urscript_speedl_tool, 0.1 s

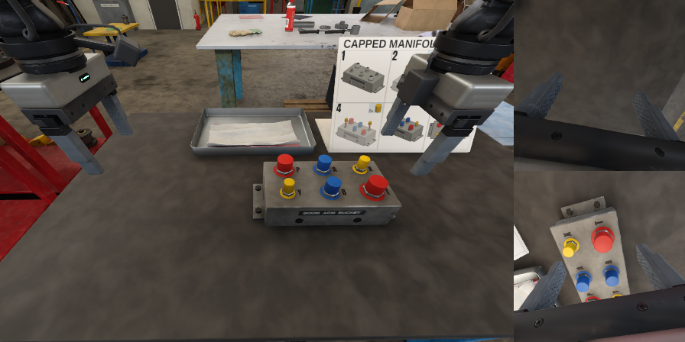R 240 200 258, 0 100 0, 0 0 -100, 90. L -240 200 259, 0 100 0, 1 0 -100, 90. Base. Head 0 45. Camera 382, 0 71 71, 100 0 0

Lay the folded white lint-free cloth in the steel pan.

halt
